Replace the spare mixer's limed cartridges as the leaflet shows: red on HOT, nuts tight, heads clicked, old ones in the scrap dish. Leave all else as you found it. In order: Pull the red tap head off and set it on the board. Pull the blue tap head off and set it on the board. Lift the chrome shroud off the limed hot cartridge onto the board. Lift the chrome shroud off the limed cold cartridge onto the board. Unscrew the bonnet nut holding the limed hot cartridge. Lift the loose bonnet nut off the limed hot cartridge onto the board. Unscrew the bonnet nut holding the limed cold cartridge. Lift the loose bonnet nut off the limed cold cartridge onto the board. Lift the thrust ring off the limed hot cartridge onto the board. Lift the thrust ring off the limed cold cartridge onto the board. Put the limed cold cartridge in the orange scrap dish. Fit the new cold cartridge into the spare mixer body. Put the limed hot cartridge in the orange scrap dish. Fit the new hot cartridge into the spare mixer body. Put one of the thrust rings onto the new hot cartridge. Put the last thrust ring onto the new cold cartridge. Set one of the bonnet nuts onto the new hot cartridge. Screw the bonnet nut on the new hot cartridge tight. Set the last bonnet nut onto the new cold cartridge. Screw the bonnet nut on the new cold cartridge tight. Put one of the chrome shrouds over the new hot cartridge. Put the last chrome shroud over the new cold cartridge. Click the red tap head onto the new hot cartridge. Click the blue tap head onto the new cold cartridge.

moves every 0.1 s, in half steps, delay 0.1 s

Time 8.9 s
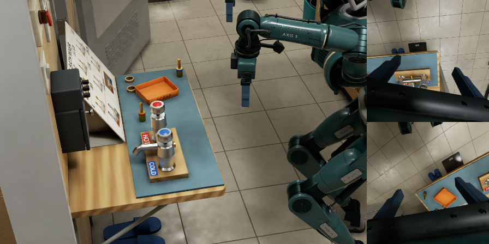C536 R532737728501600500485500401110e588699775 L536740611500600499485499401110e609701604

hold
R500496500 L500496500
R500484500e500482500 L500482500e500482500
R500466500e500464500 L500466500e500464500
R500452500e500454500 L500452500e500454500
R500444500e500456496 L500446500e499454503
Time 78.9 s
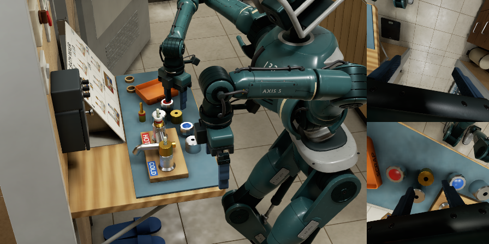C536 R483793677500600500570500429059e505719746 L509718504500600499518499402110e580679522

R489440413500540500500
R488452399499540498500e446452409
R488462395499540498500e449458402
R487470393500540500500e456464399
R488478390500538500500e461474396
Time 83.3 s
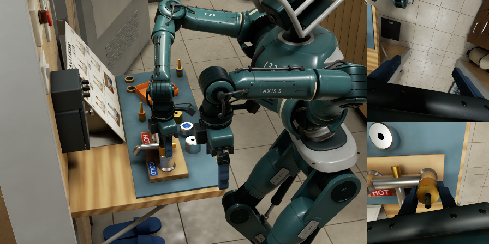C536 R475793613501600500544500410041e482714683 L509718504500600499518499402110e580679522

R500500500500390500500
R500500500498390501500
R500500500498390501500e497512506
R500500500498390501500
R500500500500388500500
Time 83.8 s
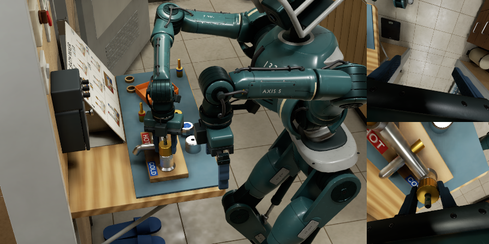C536 R475793613501600500599499488041e480718685 L509718504500600499518499402110e580679522

R500498500500390500500e498510505
R500498500500392500500
R500498500500392500500
R500498500500390500500e498510501
R500498500498390501500
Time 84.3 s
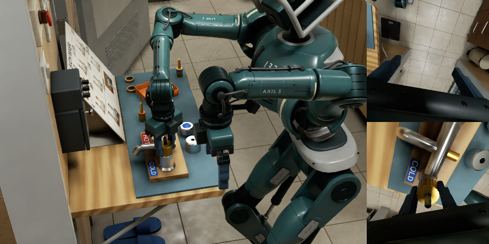C536 R475793613501600501564499577041e480721686 L509718504500600499518499402110e580679522

R500498500498390501500e499504503
R500498500498392501500
R500498500498392501500
R501498502498390501500e499504503
R501498502498390501500
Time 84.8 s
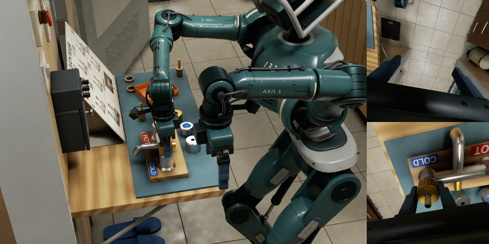C536 R475793613501600501470499595041e479724686 L509718504500600499518499402110e580679522

R501498502498388501500
R501498502498394501500
R501498502498418501500e499504503
R501498502500446500512
R501500502500472500500
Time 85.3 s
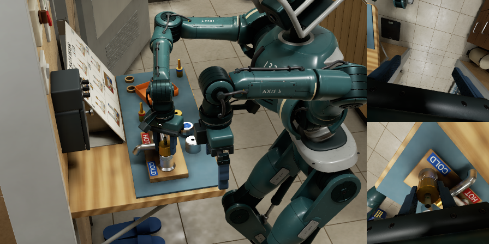C536 R475793613500600501408500539041e479726686 L509718504500600499518499402110e580679522

hold
R500500500
R499500498500508500500
R500500500500546500500
R500500500500588500500e501492502
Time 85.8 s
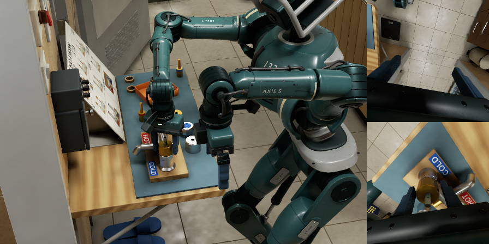C536 R475793613500600501407500536053e479726686 L509718504500600499518499402110e580679522

R500500500500608500500
R500500500500610500500e502488499
R500500500500612500500
R500500500500612500500
R500500500500612500500e502488499
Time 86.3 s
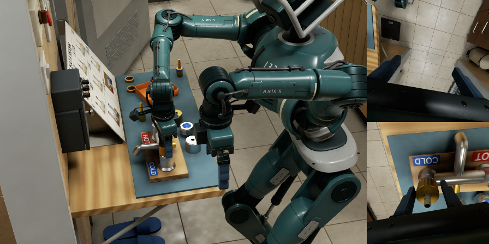C536 R475793613500600501478499598053e479724686 L509718504500600499518499402110e580679522

R500500500500610500500
R500498500500612500500
R500500500499612498500e502490499
R500500500499612498500
R500500500500612500500
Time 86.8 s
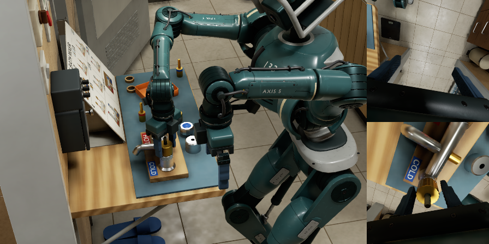C536 R475793613501600500571499570053e480721686 L509718504500600499518499402110e580679522

R500500500500612500500e503486496
R500500500500612500500
R502500499500612500500
R500502500500612500500e503488496
R500500500499612498500
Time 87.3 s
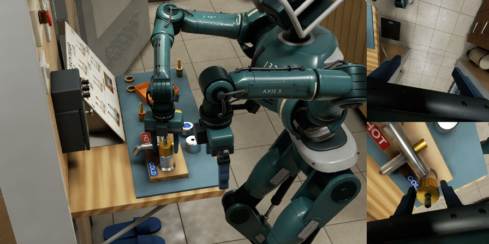C536 R475793613500600500597500475053e480718685 L509718504500600499518499402110e580679522

R500498500499612498500e504482495
R500500500500612500500
R500500500500612500500e505480493
R500500500499612498500
R500498500500612500500
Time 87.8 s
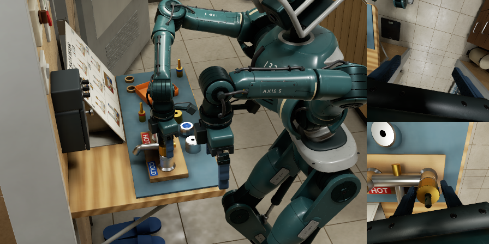C536 R475793613500600500529500404053e481714684 L509718504500600499518499402110e580679522

R500500500500612500500e507480492
R500500500500612500500
R500500500499612498500e509478491
R500500500499612498500
R500500500500612500500
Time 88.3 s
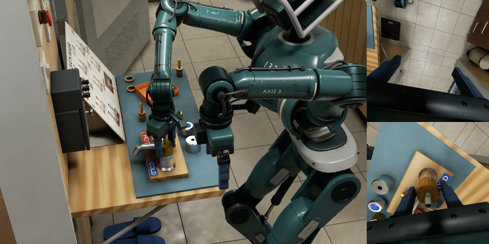C536 R475793613501600500434501425053e483709682 L509718504500600499518499402110e580679522

R500500500500604500500
R500500500500566500500e507484492
R500500500500524500500
hold
R500500500500500500460
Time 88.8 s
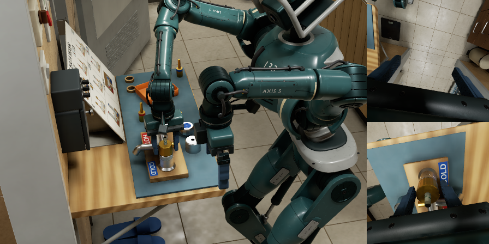C536 R475793613500600500403500476053e485705680 L509718504500600499518499402110e580679522

R500500500500500500460
R500500500500500500460
R500500500500498500460
R500500500500498500490
R500500500500500500490
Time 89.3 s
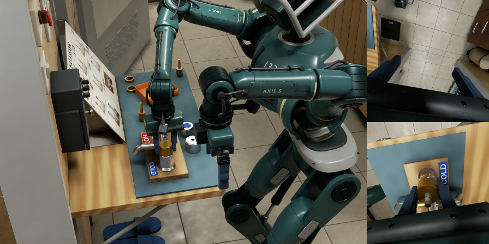C536 R475793613500600500403500476040e485705680 L509718504500600499518499402110e580679522

R500500500500500500490
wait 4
R500500500500456500500
R500500500500412500500
R500500500500394500500e491520509
R500500500500394500500
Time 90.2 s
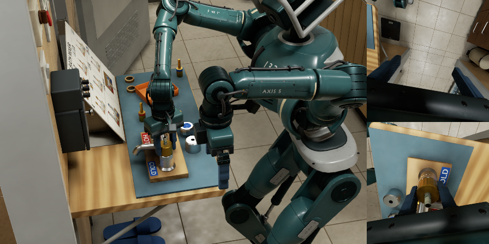C536 R475793613500600500421501439040e484707681 L509718504500600499518499402110e580679522

R500500500500392500500
R500500500500390500500e494516510
R500500500500392500500
R500500500500392500500
R500500500498390501500e496514509
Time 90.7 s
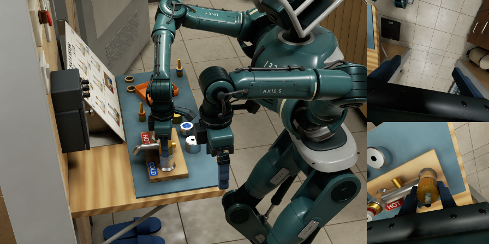C536 R475793613501600501506500400040e482712683 L509718504500600499518499402110e580679522

R500500500498390501500
R500500500498390501500
R500500500498392501500e497512506
R501500502498394501500
R501500502498392501500
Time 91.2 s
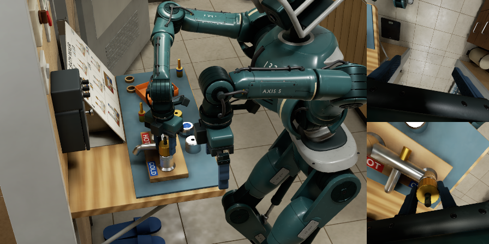C536 R475793613501600501587500450040e481716684 L509718504500600499518499402110e580679522

R501500502498390501500e498510508
R500500500498392501500
R500500500498392501500
R500500500498392501500
R501500502498390501500e498508505
